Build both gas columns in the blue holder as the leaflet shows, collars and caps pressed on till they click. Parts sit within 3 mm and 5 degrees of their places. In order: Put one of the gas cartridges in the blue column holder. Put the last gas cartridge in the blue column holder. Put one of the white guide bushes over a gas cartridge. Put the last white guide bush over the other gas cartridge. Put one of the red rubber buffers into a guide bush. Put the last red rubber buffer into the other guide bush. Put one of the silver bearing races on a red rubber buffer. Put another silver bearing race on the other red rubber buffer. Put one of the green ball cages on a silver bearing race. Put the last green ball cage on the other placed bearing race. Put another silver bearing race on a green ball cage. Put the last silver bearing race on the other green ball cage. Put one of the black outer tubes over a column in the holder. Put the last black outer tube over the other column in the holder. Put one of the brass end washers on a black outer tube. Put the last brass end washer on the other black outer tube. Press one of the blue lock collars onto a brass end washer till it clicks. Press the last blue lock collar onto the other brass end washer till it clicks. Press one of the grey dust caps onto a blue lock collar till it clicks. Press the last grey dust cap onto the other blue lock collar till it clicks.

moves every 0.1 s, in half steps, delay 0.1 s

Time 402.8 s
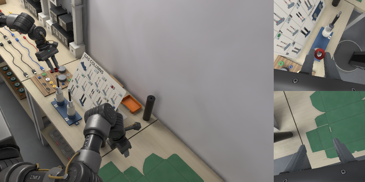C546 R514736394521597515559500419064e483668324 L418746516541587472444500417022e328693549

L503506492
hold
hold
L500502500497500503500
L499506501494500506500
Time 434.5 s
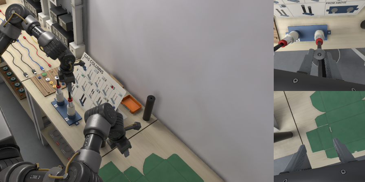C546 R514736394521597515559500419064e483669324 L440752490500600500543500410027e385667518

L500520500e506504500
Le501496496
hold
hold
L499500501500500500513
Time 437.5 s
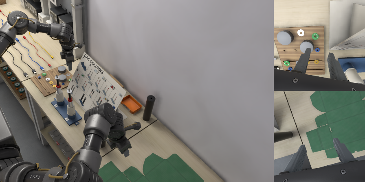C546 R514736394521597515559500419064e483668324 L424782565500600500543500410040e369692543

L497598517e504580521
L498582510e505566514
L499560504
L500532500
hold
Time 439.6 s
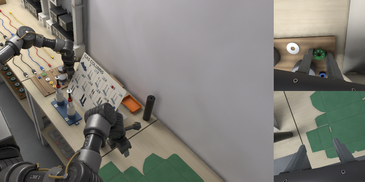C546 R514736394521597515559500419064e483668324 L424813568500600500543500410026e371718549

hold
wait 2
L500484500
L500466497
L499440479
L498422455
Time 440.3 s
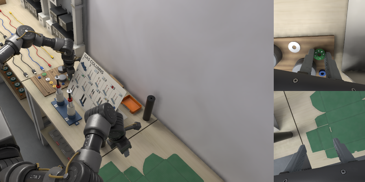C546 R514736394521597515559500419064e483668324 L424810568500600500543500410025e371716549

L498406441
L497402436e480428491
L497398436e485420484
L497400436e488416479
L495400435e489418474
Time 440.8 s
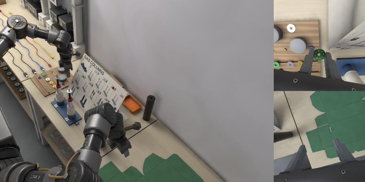C546 R514736394521597515559500419064e483668324 L423787554501600501543500410025e364700548

L497400433e491414467
L497402433e494418462
L503404431e496418456
L507410424e502420451
L514418417
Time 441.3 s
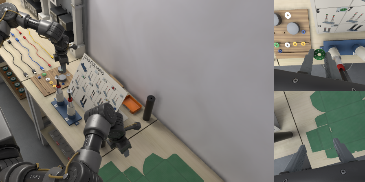C546 R514736394521597515559500419064e483669324 L422761537501600501543500410025e362678539

L521430410
L531440403e529442444
L538456399e541446438
L544468396e549464444
L548482398e556484451
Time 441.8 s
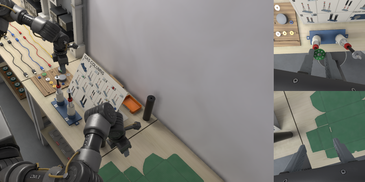C546 R514736394521597515559500419064e483668324 L428744514500600501543500410025e367663525

L551492403e562490451
L542498420
L531500442
L516500471
L504500490
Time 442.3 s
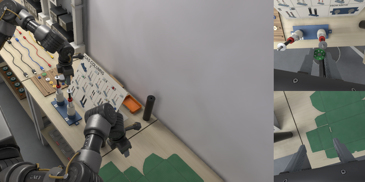C546 R515736394521597515559500419064e483668324 L439742491500600500543500410025e381660514

hold
hold
hold
hold
L500514500
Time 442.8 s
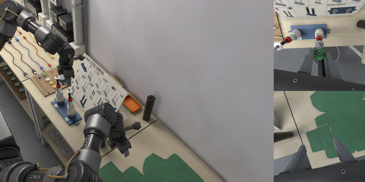C546 R514736394521597515559500419064e483668324 L440742490500600500543500410025e381660513

L500528500
L501538501
L501538501
L500536500
L499532499
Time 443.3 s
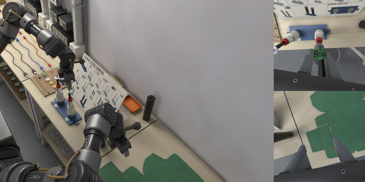C546 R514736394521597515559500419064e483668324 L440749490500600500543500410025e384664516

L497530500
L499528501
L500518500
hold
hold
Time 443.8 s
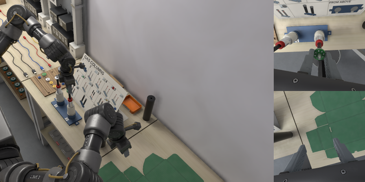C546 R514736394521597515559500419064e483668324 L440756490500600500543500410025e386668518

hold
hold
L500500500500500500515
hold
L500500500
hold
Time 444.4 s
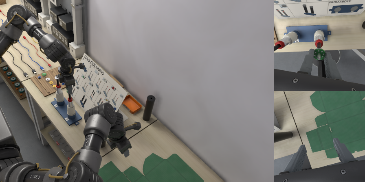C546 R514736394521597515559500419064e483668324 L440756490500600500543500410029e386668518

L499496501
L499476501
L496454507
L478444529e456466498
L458444555
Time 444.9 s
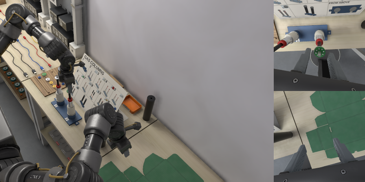C546 R515736394521597515559500419064e483668324 L440751490500600500543500410040e384665517

L442448573
L438456582
L436470584
L435486585
L436510584e432512536
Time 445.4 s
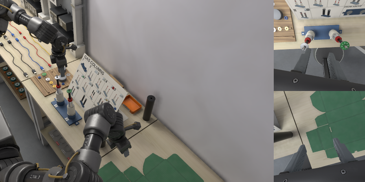C546 R514736394521597515559500419064e483669324 L426739508501600500543499410040e365660524

L438534582e440522539
L442554578e448534542
L446568574
L451572567
L451572564
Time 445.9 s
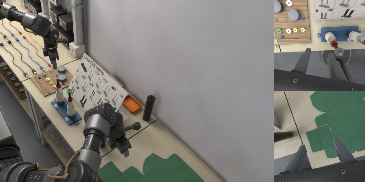C546 R514736394521597515559500419064e483669324 L411749530500600500543499410040e349668535

L449574566
L448574567
L449574566e460548528
L451576567e463554528
L454574564e463560528
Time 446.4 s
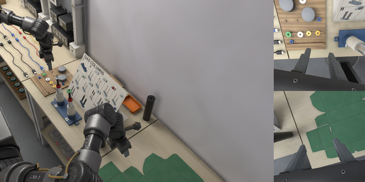C546 R514736394521597515559500419064e483669324 L398768547500600499543500410040e339681545

L451576564e463572528
L451576564e464570523
L452576563501500499497e466570519
L455574560501500499497e470562515
L457570556e477556511
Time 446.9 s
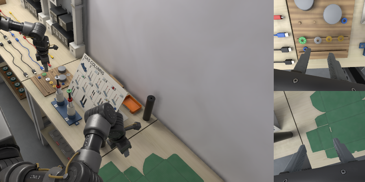C546 R514736394521597515559500419064e483668324 L386788564500600500543500410037e330699551

L465558548e483548508
L475542535e489536505
L487520518
hold
hold
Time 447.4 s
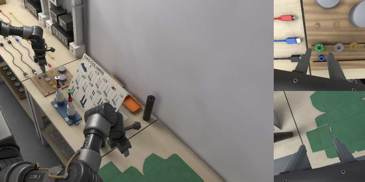C546 R514736394521597515559500419064e483668324 L378802575500600500543500410037e326709553

hold
hold
hold
L501524499
L501546499e506532506
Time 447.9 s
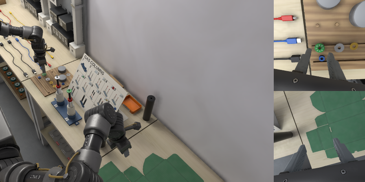C546 R514736394521597515559500419064e483668324 L378802575501600500543500410037e325709553

L500550500e506538506
L499538501e503526503
L500520500e501516501
hold
hold
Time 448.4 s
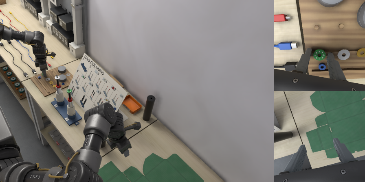C546 R514736394521597515559500419064e483669324 L378811575500600500543500410037e327716554

L500500500500500500463
hold
hold
hold
hold
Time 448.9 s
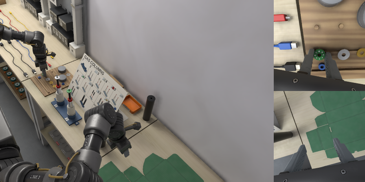C546 R514736394521597515559500419064e483669324 L378811575500600500543500410026e327716554

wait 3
L503480494
L509456486
L522434468
L535426450
L543418438
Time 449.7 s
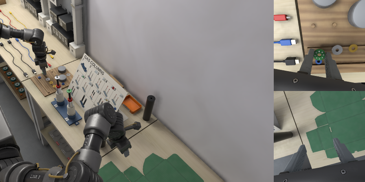C546 R514736394521597515559500419064e483669324 L380804572501600500543500410026e326713554

L543418436e528440492
L543418436e536430488
L543418436e537426484
L545418434e537428481
L543418436e541422474
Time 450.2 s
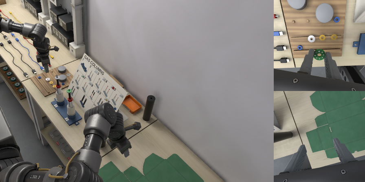C546 R514736394521597515559500419064e483669324 L391782555500600501543500410026e332698551

L545418437e541426471
L545418437e539426465
L543418436e539424460
L543418436e537430458
L545418434e539436457
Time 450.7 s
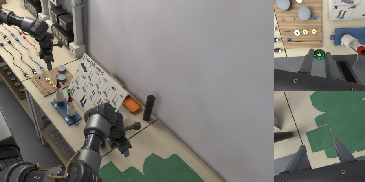C546 R514736394521597515559500419064e483669324 L402761539500600500543500410026e342679543

L545424434e539432448
L548434431e543438447
L551450429e547454454
L543472438
L535488452
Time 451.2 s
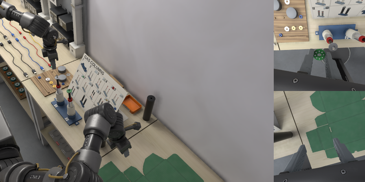C546 R514736394521597515559500419064e483668324 L414743521500600500544500410026e353663530

L519498473
hold
hold
hold
L500516500
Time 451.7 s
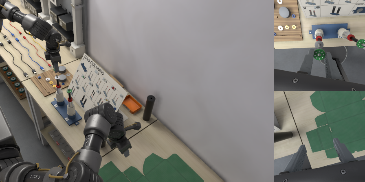C546 R514736394521597515559500419064e483668324 L419741514500600500543500410026e357661528

L500530500
L499540501
L499538501
L499536501
L500532500
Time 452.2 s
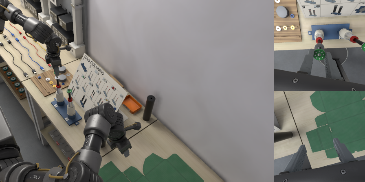C546 R514736394521597515559500419064e483668324 L419748514500600500543500410026e359665530

L500530500
L499528499
L500518500
hold
hold
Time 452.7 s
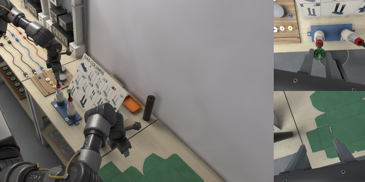C546 R514736394521597515559500419064e483668324 L418756514500600500543500410026e361669533

hold
L500500500500500500514
hold
hold
hold
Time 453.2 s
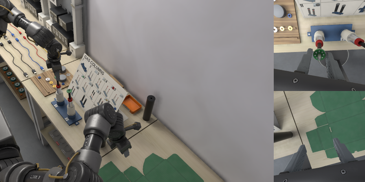C546 R514736394521597515559500419064e483668324 L419756514500600500543500410039e361669533

hold
hold
L499488499e494486491
L499466501
L498448518
L498442549500502500500
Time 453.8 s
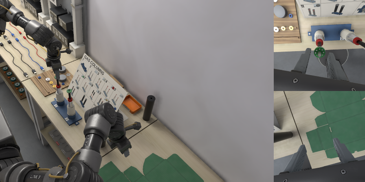C546 R514736394521597515559500419064e483668324 L419751515500600500543500410040e360667532

L497468575500504500500
L497514586500506500500
L497554586501506501500
L497574581501506501500
L499580576500506500500e509546530
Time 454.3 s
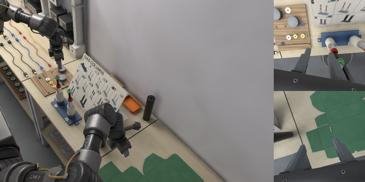C546 R514736394521597515559500419064e483668324 L418752534500600500540500408040e357668534

L499582574501506499500e508556534
L499580574501506499500e508564537
L497582575501506499500e509568536
L497582575501506499500e509570533
L497582575501506499500e514572529
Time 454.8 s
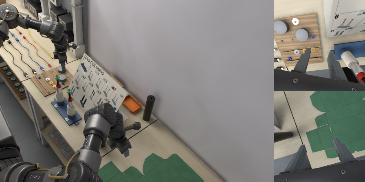C546 R514736394521597515559500419064e483668324 L418773553500600499534499406040e359683543

L497582575501506499500e514572526
L497582575503506500500e518576522
L499582574503506500500e524574516
L500578572500506500500e527574510
L499568562
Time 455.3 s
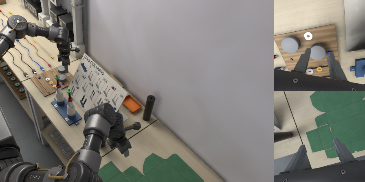C546 R514736394521597515559500419064e483669324 L418794573500600500529500404040e364702548

L499554548501504499500
L501534530
hold
L500504503
L500500500
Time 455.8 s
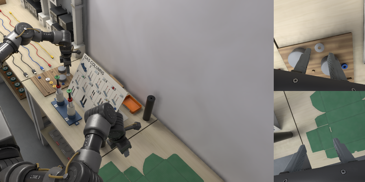C546 R514736394521597515559500419064e483669324 L418804582500600500527500404040e370712549

hold
L500512500
L500536500
L499548499e507538502
L500544500e504540501
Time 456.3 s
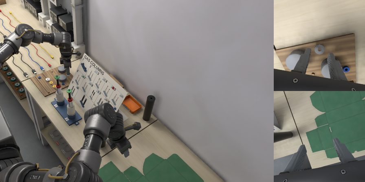C546 R514736394521597515559500419064e483669324 L418808582500600500527500404040e370714549

L500528500e499534501
L500514500e499518501
hold
L500502500500500500460
hold
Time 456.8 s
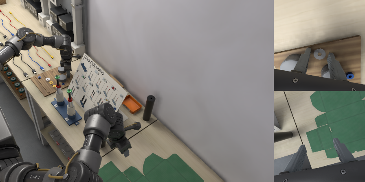C546 R514736394521597515559500419064e483668324 L417813582500600500527500404040e370721549

hold
hold
hold
hold
hold
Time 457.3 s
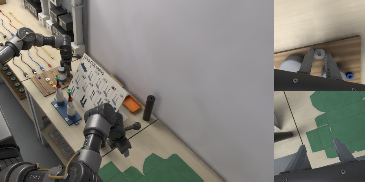C546 R514736394521597515559500419064e483668324 L417813582500600500527500404026e370721549

hold
L500486500
L501468496
L506442477
L512426455
L515412444
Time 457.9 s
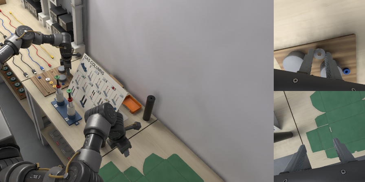C546 R514736394521597515559500419064e483668324 L418807580500600500527500404027e368716550

L515410438e487436493
L515410435e493430487
L517412431e499426482
L520416425e503428477
L520420423e507428473
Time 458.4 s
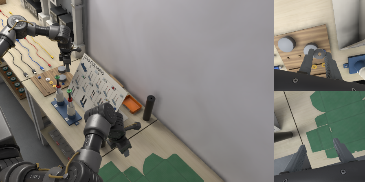C546 R514736394521597515559500419064e483668324 L422784564501600501527500404027e365700548

L521426418e508432470
L521430413e512432466
L523436408e516436462
L524438407e518446464
L524442407e520448461
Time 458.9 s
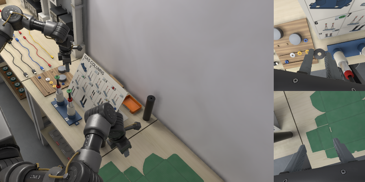C546 R514736394521597515559500419064e483668324 L427765543500600501527501404027e367682540

L524444407e522444454
L526442406e523446452
L523444406
L524446404
L524452404e526454441
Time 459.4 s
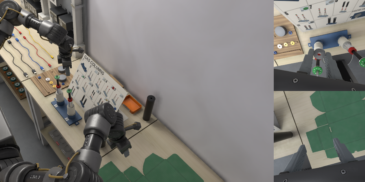C546 R514736394521597515559500419064e483668324 L433750518500600501527500404027e372669528

L526462403e529454438
L524474404e532470447
L520486420
L515494441
L508498470
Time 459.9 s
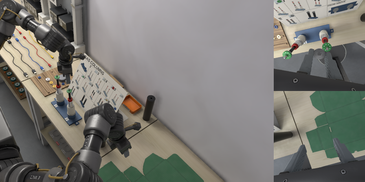C546 R514736394521597515559500419064e483669324 L439742494500600501527501404027e380660515

L503500492
hold
hold
L500516500
L500530500
